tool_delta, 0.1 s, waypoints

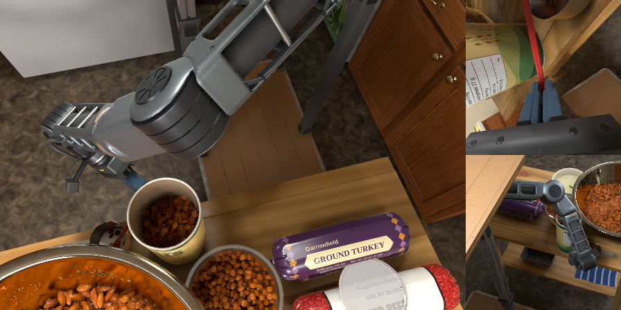R -184 767 245, 57 74 -36, -67 67 31, 8. Camera 838, 3 92 40, 100 -3 0

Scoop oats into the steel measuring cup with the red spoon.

R501503500515501502498
